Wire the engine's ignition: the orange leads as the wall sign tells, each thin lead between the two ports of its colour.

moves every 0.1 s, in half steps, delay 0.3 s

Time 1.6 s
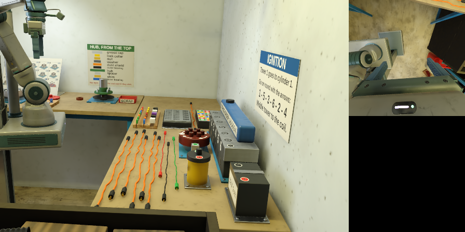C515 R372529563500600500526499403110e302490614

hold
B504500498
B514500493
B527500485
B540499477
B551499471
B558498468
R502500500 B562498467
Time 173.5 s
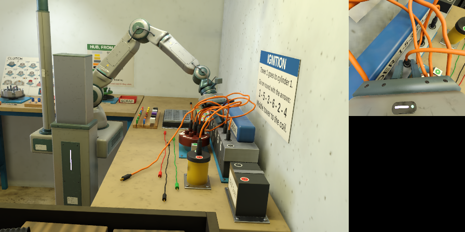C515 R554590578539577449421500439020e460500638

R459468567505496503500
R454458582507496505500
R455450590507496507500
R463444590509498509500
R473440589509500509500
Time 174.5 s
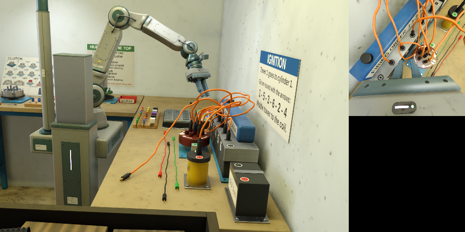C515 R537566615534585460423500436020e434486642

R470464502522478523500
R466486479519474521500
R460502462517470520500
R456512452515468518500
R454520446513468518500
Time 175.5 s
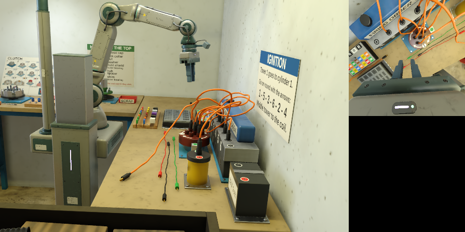C515 R519555610507600496457500410020e430485632

R449536433503466520500
R451536430503466520500
R451536430501466520500
R451538429501466520500
R449540427499466518500
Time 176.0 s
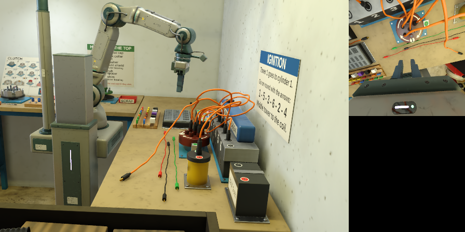C515 R507564594492600501483500401020e433485627

R451540427497466519500
R451540427497466519500
R452542424495466519500
R452542422493466519500
R452544422492466517500
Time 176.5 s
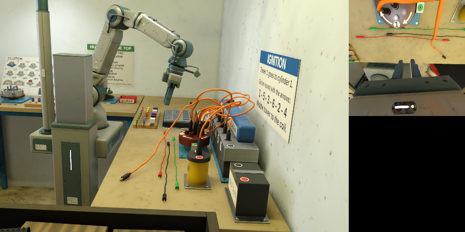C515 R492575572473596495518500402020e440489622

R454544422492466517500
R454544422491466518500
R456544420488468516500
R457544417486468516500e520516475
R461544413486468516500
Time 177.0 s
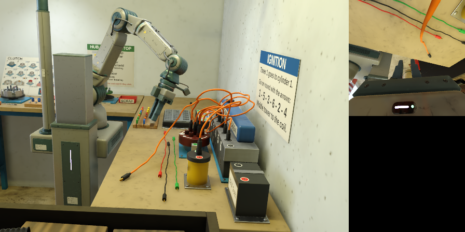C515 R480587551461590479548501412020e447492617

R471546411484470517500
R492552420481476519500
R515558435477482520500
R520558459478484517500
R515554480484486513500
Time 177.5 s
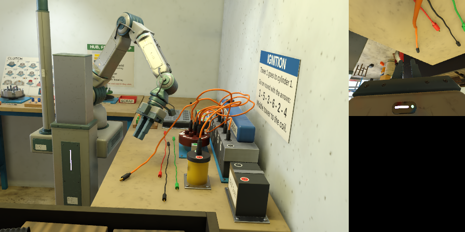C515 R470599528456579457571500429020e456500610

R507542493487488508500
R501530496491490505500
R500516498
hold
hold
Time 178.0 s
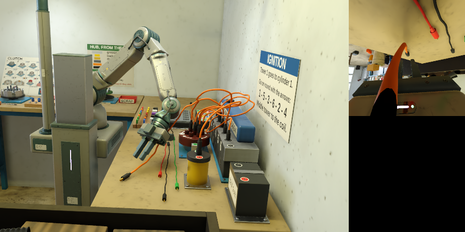C515 R473613520454565440579500439020e472513611

hold
hold
hold
hold
hold
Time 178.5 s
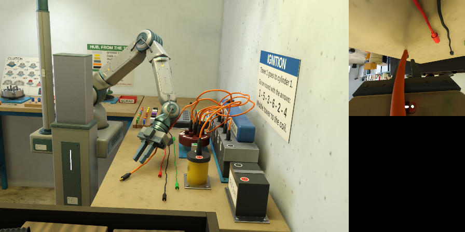C515 R473614520454564439580500440020e472513612

hold
R492508489500498500500
R482516476
R470526464500496500500
R468530460
R470528464500496500500
R477520471
R483518480
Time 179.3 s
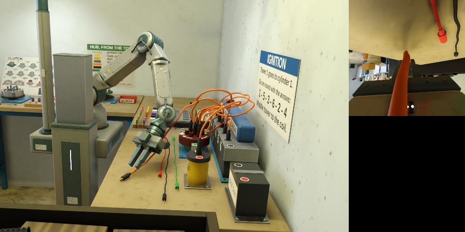C515 R467619514456564438582500442020e474517607

R490518485
R495516491
R497512494
hold
hold
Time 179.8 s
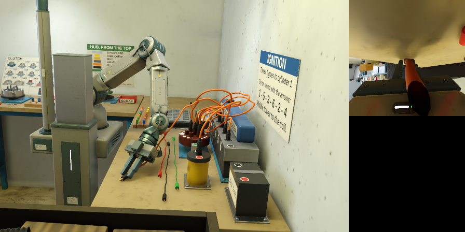C515 R463624508456564437582500443020e476521604

R500504498500500500480
hold
hold
hold
hold
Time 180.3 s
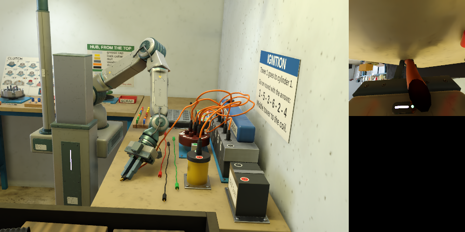C515 R463625508457564437582500443014e477522603

hold
R498486502506502497500
R501466508511508494500
R511448521516514487500
R521440535520516483500
R529442546523518480500
R532446552525520478500
R535454555525520478500
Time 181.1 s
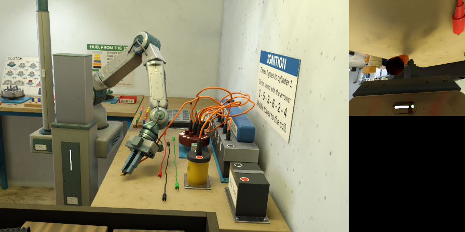C515 R465617511457572446578500438014e465510600

R537456557523520476500
R537460559523520476500
R539460559522520474500
R539462561520520473500
R539464561520522473500
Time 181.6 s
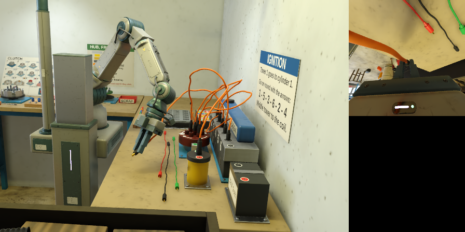C515 R474603525466589470566499425014e450499601

R540466563518522473500
R541466561518520473500
R542464562516520471500
R539464561516520469500
R540468563514520470500
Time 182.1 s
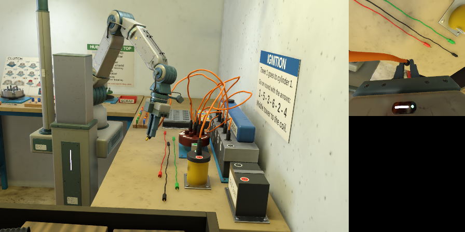C515 R485594541486599491550499414014e440492605

R541470561514520470500
R543472560512520470500
R543474558510520470500
R545480556509520468500
R548486553509520466500
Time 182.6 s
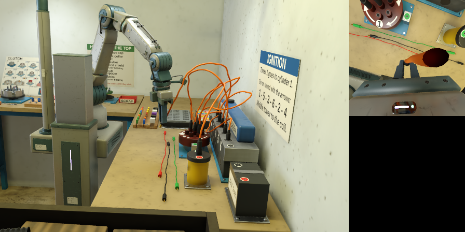C515 R496585558513599504533500406014e430487612

R550494551507520467500
R552504549505518467500
R555520542503518469500
R555532532504518471500
R550542523502514475500
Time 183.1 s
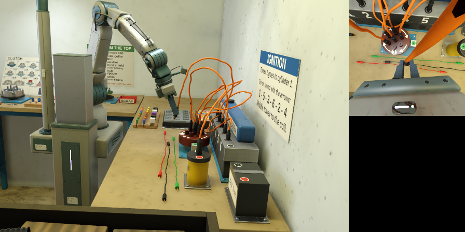C515 R507581571540591507516500401014e424484617

R540546512499512480500e524512468
R527540506500508488500
R516530502501506492500
R510516502
hold
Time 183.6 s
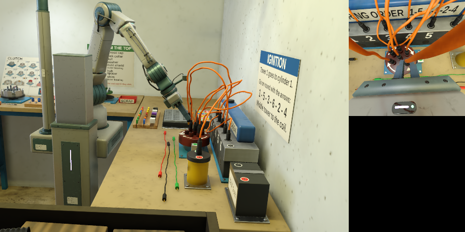C515 R521591579562578500501500400014e428486612

hold
hold
hold
hold
hold
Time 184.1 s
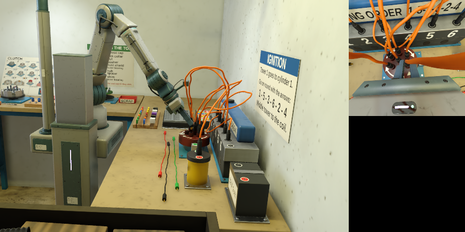C515 R523594579564577500499500400014e430487610

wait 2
R500506498
R500512498
R500514500
R500512500
R500512500
R500512500
R500512502
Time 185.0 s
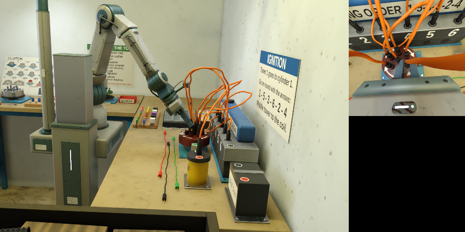C515 R523596579564577500499500400014e431487609

R500512502
hold
hold
hold
R502514500
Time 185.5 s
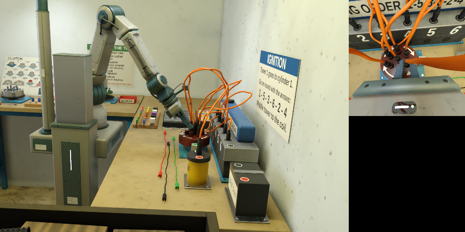C515 R523599579564577499499500400014e432488607

R502522500
R502530500
R502536500
hold
hold
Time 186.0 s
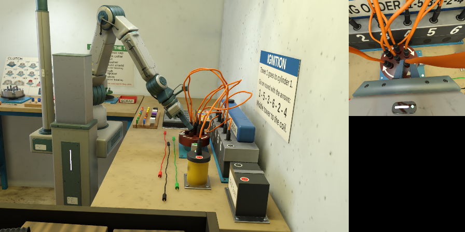C515 R523599579566575500500500400014e433489607

R504502499500500500500
hold
hold
R504502499500500500500
hold
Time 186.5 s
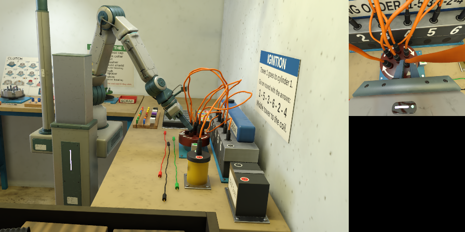C515 R523599579566575500500500400014e432489607

R506514499
R508538499501500504500
R508556499501500506500
R508566499
R506504497500500500500
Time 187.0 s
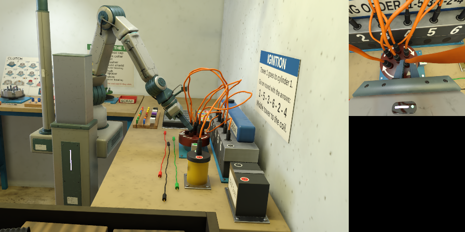C515 R523599579567575499500500400014e433489606

hold
R506496497498500500500
hold
hold
hold
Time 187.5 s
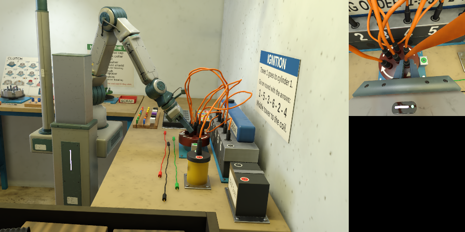C515 R523602579567574500500500400014e434490606

R504518499501500504500
R502538500501502506500
R502542500
R506504499500500502500
hold
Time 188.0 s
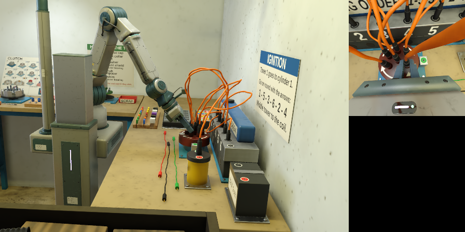C515 R523602579567575500500500400014e435490606

hold
hold
hold
hold
R504502499
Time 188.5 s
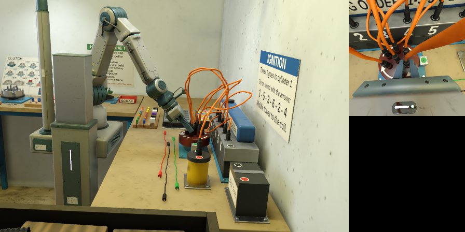C515 R523602579566575500500500400014e435490606

R502500500
R502500500500500498510
R502500500500500498506
hold
hold
hold
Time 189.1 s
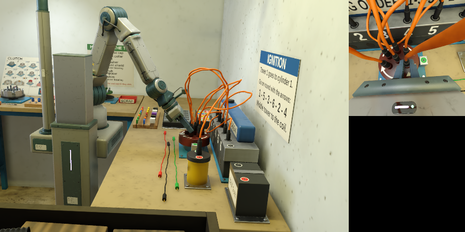C515 R523602579567574500500500400023e435490606

hold
R496494499
R490488500
R482480501
R474476502500500502500
R456480503501496504500
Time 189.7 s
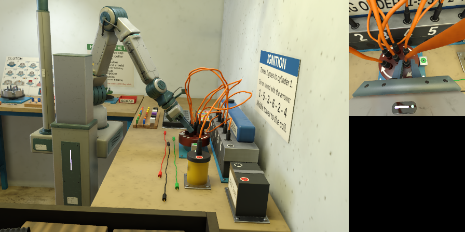C515 R523601579567574500500500400020e434489607

R440488507499490506500
R430492521498480514500
R429492537499472520500
R442496547497470523500
R461500552495470523507
